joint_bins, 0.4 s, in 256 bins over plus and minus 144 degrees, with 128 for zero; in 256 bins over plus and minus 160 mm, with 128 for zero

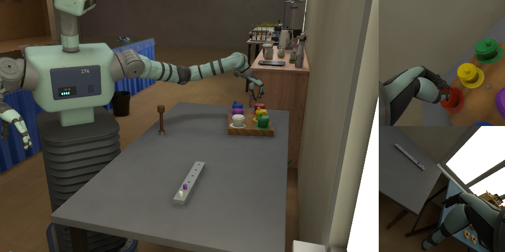R joints 56 72 -22 116 107 -91 43, 511 -236 215, 0 0 -100, 82 57 0, 81, tips 13 -10 103, 18 89 104, 3 90 105. L joints -19 64 66 62 86 -85 15, 199 833 124, 0 -1 -100, -67 -74 0, 3, tips 13 -32 105, 21 -46 106, 6 -49 105. Torso joints 187. Base. Camera 1475 -204 575, -83 43 -35, 46 89 0

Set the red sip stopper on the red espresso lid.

128 128 128 128 128 128 128 255 128 128 128 128 128 128 128 128 128 130 131 129 119 128 130 121 0 128 128 128 128 128 128 128 128 128 128 128 128 128
